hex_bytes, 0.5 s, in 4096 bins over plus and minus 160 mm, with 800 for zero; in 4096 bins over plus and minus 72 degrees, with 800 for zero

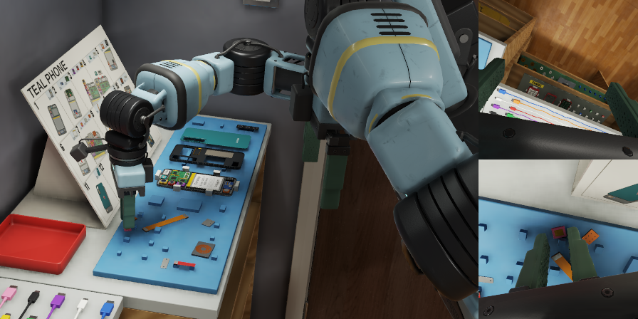R -158 706 1132, 0 100 -1, -28 1 96, 21. L 129 409 784, 0 100 0, 10 0 -99, 110. Base. Camera 744, 3 45 89, 100 -7 0

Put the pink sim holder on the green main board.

8058028147FF7FC7FCCE8800800800800800800000800800800
